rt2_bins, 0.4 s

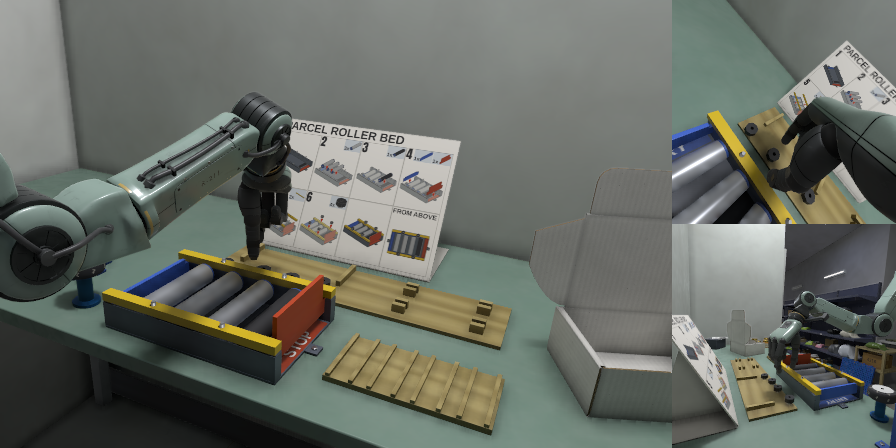R 709 19 912, 0 1 -100, 86 50 0, 32, tips 19 20 149, 20 88 150, 8 53 90, -13 48 80. Camera 15 -529 1283, 81 46 -35, 51 -86 6

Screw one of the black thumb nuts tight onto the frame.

0 147 133 107 126 129 136 194 128 128 128 128 127 128 127 128 128 128 128 128
